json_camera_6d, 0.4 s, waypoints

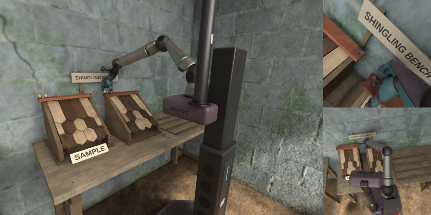R -419 -123 1188, -5 97 24, -81 -18 56, 70, tips 15 -12 123, 15 101 125, 6 44 75, -10 40 66, -21 39 59. Base. Camera 1264, 4 -97 -25
{"arm": {"position": [-0.419, -0.123, 1.188], "rotation": [-0.583, 0.166, -0.796, -0.811, -0.181, 0.556], "gripper": 0.070, "thumb": [0.015, -0.012, 0.123], "index": [0.015, 0.101, 0.125], "middle": [0.006, 0.044, 0.075], "ring": [-0.010, 0.040, 0.066], "little": [-0.021, 0.039, 0.059]}, "base": [0.000, 0.000, 0.000]}

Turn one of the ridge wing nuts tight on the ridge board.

{"arm": {"position": [-0.416, -0.126, 1.190], "rotation": [-0.495, 0.188, -0.848, -0.867, -0.167, 0.469], "gripper": 0.039, "thumb": [0.015, 0.012, 0.124], "index": [0.015, 0.082, 0.126], "middle": [0.006, 0.043, 0.075], "ring": [-0.010, 0.040, 0.066], "little": [-0.021, 0.039, 0.059]}, "base": [0.000, 0.000, 0.000]}
